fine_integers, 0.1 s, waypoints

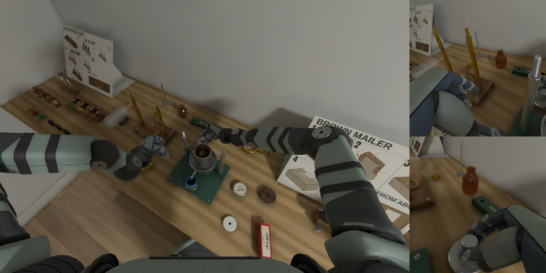R 592 5 34, -8 66 -75, 99 12 0, 16, tips 13 23 105, 20 52 106, 5 52 105, -8 34 54. L 466 147 155, 31 -53 -79, -87 -50 0, 44, tips 12 -1 104, 12 -78 105, 5 -37 62, -8 -34 55. Base. Head 0 54. Camera 128 1 693, 58 0 -81, 0 -100 0
59151,527,3352,-16741,-18893,-6363,1621,1269,2314,10460,2020,5168,10574,515,5223,10532,-835,3368,5419,46631,14695,15527,23382,-13559,7987,4370,1233,-98,10447,1247,-7770,10534,511,-3686,6235,-814,-3365,5539,0,0,0,4,9426

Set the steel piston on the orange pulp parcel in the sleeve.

58151,527,9352,-16815,-18721,-6350,121,1515,4556,9690,1853,3949,10200,442,4165,10058,-834,3369,5067,46717,14624,15515,23379,-13559,7991,4301,1226,-37,10425,1250,-7790,10532,512,-3687,6246,-816,-3366,5482,10,-63,8,14,9396
